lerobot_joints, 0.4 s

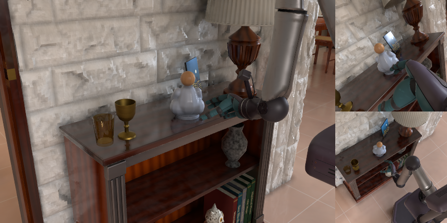R joints -18 39 11 139 38 -72 62, 492 119 416, 76 46 -46, 54 -84 6, 88, tips 15 -5 125, 24 98 125, 6 98 125, -10 40 66, -22 39 60. Torso joints 603. Camera -181 843 800, 71 -60 -37, -64 -77 0
{"j1.pos": -18.4, "j2.pos": 38.6, "j3.pos": 10.7, "j4.pos": 138.5, "j5.pos": 37.6, "j6.pos": -71.9, "j7.pos": 62.3, "grip.pos": 91, "thumb_x.pos": 15.0, "thumb_y.pos": -4.5, "thumb_z.pos": 124.5, "index_x.pos": 23.7, "index_y.pos": 98.2, "index_z.pos": 125.4, "middle_x.pos": 6.3, "middle_y.pos": 98.2, "middle_z.pos": 125.4, "ring_x.pos": -9.7, "ring_y.pos": 40.0, "ring_z.pos": 65.9, "little_x.pos": -21.5, "little_y.pos": 39.1, "little_z.pos": 59.7, "t1.pos": 602.6}

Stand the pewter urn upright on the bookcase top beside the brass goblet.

{"j1.pos": -11.6, "j2.pos": 56.2, "j3.pos": 3.9, "j4.pos": 139.0, "j5.pos": 31.4, "j6.pos": -90.1, "j7.pos": 79.0, "grip.pos": 91, "thumb_x.pos": 15.1, "thumb_y.pos": -4.3, "thumb_z.pos": 124.5, "index_x.pos": 23.7, "index_y.pos": 98.6, "index_z.pos": 125.4, "middle_x.pos": 6.3, "middle_y.pos": 98.8, "middle_z.pos": 125.4, "ring_x.pos": -9.8, "ring_y.pos": 40.0, "ring_z.pos": 65.5, "little_x.pos": -21.4, "little_y.pos": 39.1, "little_z.pos": 59.8, "t1.pos": 602.7}
